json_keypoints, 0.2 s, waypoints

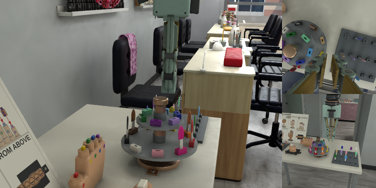R 662 -198 1015, 1 0 -100, 13 -99 0, 13. Camera 515 586 1215, 26 -93 -28, -96 -27 2
{"arm": {"points": [661.1, -198.0, 1134.7, 660.1, -181.6, 1014.7, 664.4, -214.4, 1014.7]}}

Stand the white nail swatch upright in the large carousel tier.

{"arm": {"points": [679.3, -241.7, 1127.7, 671.7, -227.1, 1007.7, 686.2, -256.8, 1007.7]}}
